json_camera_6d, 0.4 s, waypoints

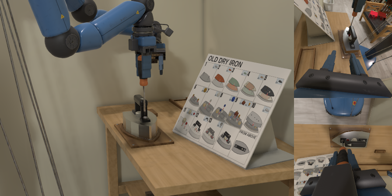R -11 -81 1607, 1 98 22, -45 -19 87, 30. L 26 -105 1862, 1 78 -63, -100 3 2, 44. Base. Camera 1296, -3 -98 -22
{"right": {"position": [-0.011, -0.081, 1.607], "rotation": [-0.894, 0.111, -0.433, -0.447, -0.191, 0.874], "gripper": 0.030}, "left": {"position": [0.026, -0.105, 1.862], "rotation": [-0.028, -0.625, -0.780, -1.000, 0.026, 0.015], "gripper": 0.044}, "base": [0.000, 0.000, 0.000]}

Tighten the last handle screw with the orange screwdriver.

{"right": {"position": [-0.011, -0.073, 1.608], "rotation": [-0.895, 0.111, -0.433, -0.447, -0.191, 0.874], "gripper": 0.001}, "left": {"position": [0.026, -0.105, 1.862], "rotation": [-0.028, -0.625, -0.780, -1.000, 0.026, 0.015], "gripper": 0.044}, "base": [0.000, 0.000, 0.000]}
